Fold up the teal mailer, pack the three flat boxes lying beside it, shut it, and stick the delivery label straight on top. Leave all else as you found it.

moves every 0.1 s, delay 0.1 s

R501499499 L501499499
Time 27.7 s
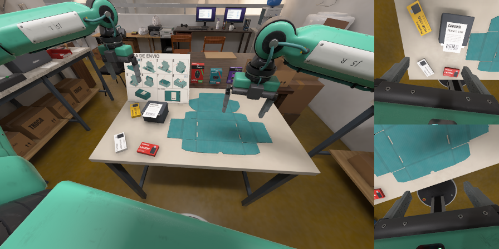C546 R549570333500600501597500476110e630529289 L436563380500600501597500476110e372522312

R501497499 L501497498
R501493499e500495501 L501492498e502493502
R500486498e500487501 L500485498e502486502
R500480498e500481501 L500479499e502480502
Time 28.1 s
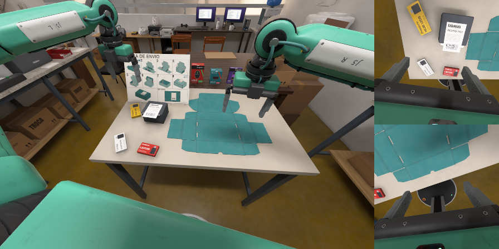C546 R549570333500600500597500476110e630530289 L436563379500600501597500476110e372523312

R501475498e499479501 L501475498e502478502
R501472499e499477500 L501471499e503476502
R501474499e499478500 L501473499e503477502
R501479499e500481501 L501478499e502479502
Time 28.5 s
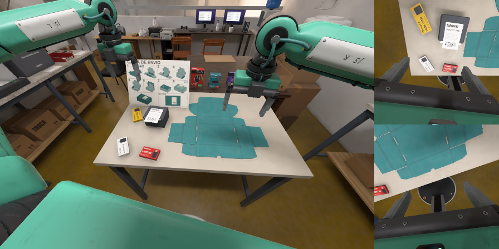C546 R549568333500600501597500476110e629528289 L436561380501600501597500476110e372521312

R501478498e500480501 L501479498e502479502
R501479498e500480501 L501479498e502479502
R501479498e500480501 L501478498e502479502
R501479499e500481501 L501478499e502479502
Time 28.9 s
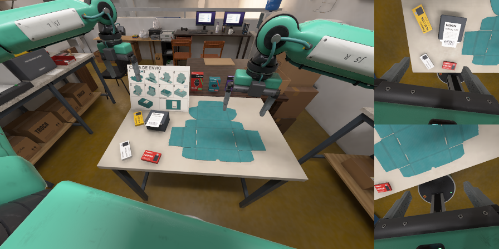C546 R549568333500600500597500476110e630529289 L436561379500600501597500476110e372522312

R501479499e499480501 L501478499e502479502
R500480499e499481501 L501479499e502479502
R500479498e500481501 L501479498e502480502
R501478498e500481501 L500478498e502480502
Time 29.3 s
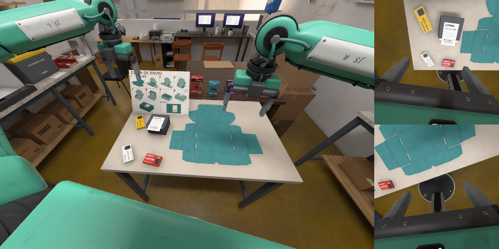C546 R548568333500600500597500476110e629528289 L436561380500600501597500476110e372521312

R501479498e500481501 L500479498e502479502
R501482498e500482501 L501481498e502479502
R501486499e500484501 L501485498e501482502
R501492499e500491501 L501492499e501489503
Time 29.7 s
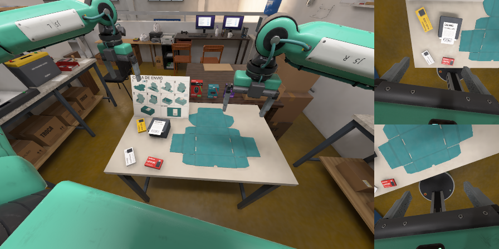C546 R549569333500600500597500476110e630529289 L436562379500600501597500476110e372522312

hold
hold
hold
hold
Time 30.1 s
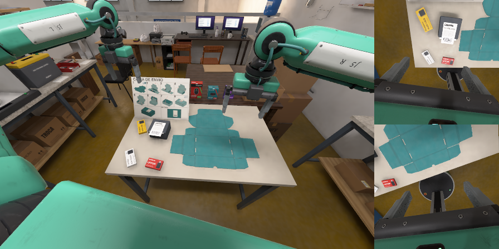C546 R549570333500600500597500476110e630529289 L436564380500600501597500476110e372522312

hold
B501496507
B504486523
B507475540
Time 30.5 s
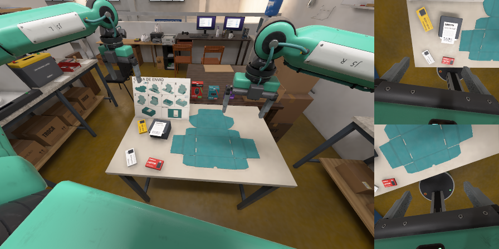C546 R549570333500600500597500476110e630529288 L436563380501600501597500476110e372522313

B509468550
B509469549
B507475539
B504487521
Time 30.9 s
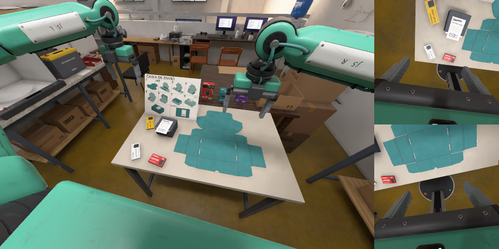C546 R548570333500600500597500476110e628529289 L436563380500600501597500476110e370522312

hold
hold
hold
L501498498
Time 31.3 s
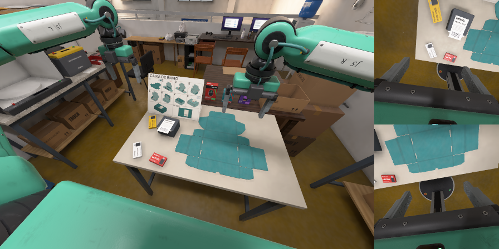C546 R549570333500600500597500476110e630529289 L436563379501600501597500476110e372522312

hold
hold
hold
hold
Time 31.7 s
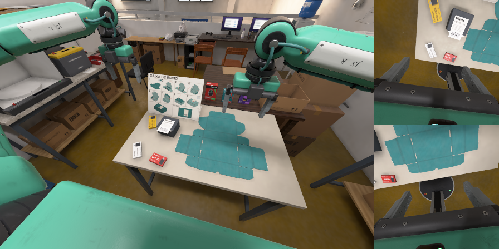C546 R549570333500600500597500476110e629529289 L436563380500600501597500476110e371522312

R487501498497505508460 L518501500500495493460
R474502497494511517460 L539503503498488485460
R461499498489519526460 L562503506495480476460e513505516
R452493501485525532460 L576499508492474470460e514506517
